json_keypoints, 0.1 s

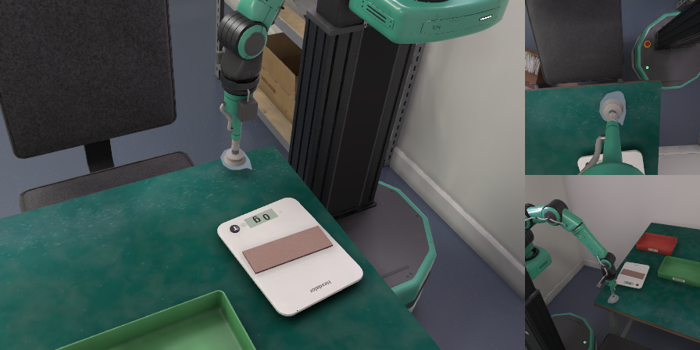R 145 -463 23, 1 -2 -100, 0 100 -2, 0. Camera 915 -857 753, -65 39 -66, 46 89 7
{"arm": {"points": [144.3, -461.3, 143.4, 145.4, -473.4, 23.6, 145.5, -453.4, 23.2]}}

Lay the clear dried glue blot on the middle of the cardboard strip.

{"arm": {"points": [179.9, -463.6, 176.1, 180.9, -475.2, 56.2, 181.0, -455.3, 55.9]}}
